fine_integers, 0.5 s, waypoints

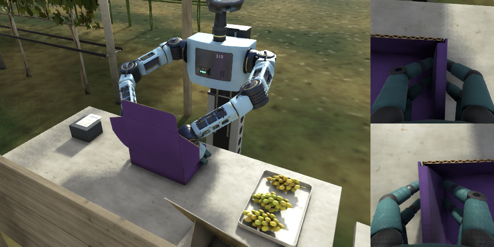R 439 -165 40, -44 11 -89, 7 99 9, 31, tips 18 -24 131, 19 24 132, -19 26 132, -19 -24 131. L 438 98 33, -49 1 -87, -2 100 2, 4, tips 19 17 129, 19 -4 128, -19 -5 128, -19 15 129. Base. Camera 1341 543 856, -73 -42 -53, -49 87 -1
43893,-16547,4008,-641,-26768,-1457,3126,1815,-2358,13107,1857,2387,13165,-1857,2583,13185,-1857,-2359,13122,43828,9838,3313,390,-26238,-226,441,1869,1695,12922,1857,-366,12767,-1857,-511,12824,-1857,1511,12937,0,0,0

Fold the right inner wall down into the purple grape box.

43725,-16592,3508,-601,-26487,-1337,3024,1867,-2268,13103,1857,2349,13157,-1857,1989,13069,-1857,-2288,13113,43684,9831,2723,392,-25946,-179,0,1861,855,12628,1857,732,12220,-1857,807,12181,-1857,-24,12348,3,-4,0
